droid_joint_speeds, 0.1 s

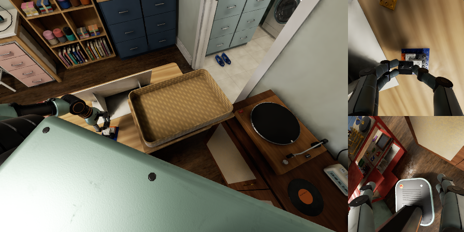R joints -42 2 81 69 -22 36, 170 -175 765, 48 34 -81, 0 -92 -39, 126, tips 0 -75 146, 12 74 147, -12 74 147. L joints -44 73 99 71 -41 25, 290 505 939, 14 -9 -99, -94 -31 -10, 26, tips 0 21 145, 12 -22 146, -12 -22 146. Torso joints 926. Base. Camera 111 26 1669, 44 17 -88, 37 -93 0

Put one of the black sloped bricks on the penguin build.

[0.00, 0.00, 0.00, 0.00, 0.00, 0.00, 0.00, 0.000, 0.000, 0.000, 0.000, 0.000, 0.000, 0.000, 0.000, 0.000, 0.18, -0.20, -0.73, 1.29, -0.43, -1.30, 0.91, 0.000, 0.020, 0.010, 0.000, -0.015, 0.005, 0.000, -0.015, 0.005, 0.000, 0.000, 0.000, 0.00]
